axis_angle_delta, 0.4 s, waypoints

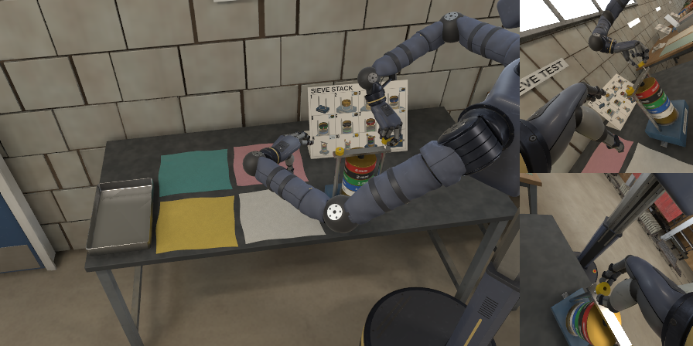R 400 -72 314, 0 0 -100, -99 16 0, 21, tips 14 26 125, 24 60 126, 5 63 125, -10 43 56, -22 42 51. L 553 206 328, 2 -57 -82, -3 82 -58, 96, tips 15 12 123, 21 -106 124, 4 -106 125, -13 -107 122, -28 -104 102. Base. Camera -143 1088 1324, 51 -51 -69, -73 -69 -3

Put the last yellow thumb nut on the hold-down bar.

right position: 0.0 0.0 -1.0; gripper: 0.7; thumb: 0.1 1.5 -0.3; index: -0.2 -0.9 -0.3; middle: 0.0 -0.7 -0.3; ring: 0.0 -0.1 0.0; little: 0.0 0.0 0.0
left position: 0.0 -0.1 -0.1; rotation: 0.52 -0.06 0.85 0.4; index: 0.0 0.0 0.0; middle: 0.0 0.0 0.0
base: 0.0 0.0 0.0
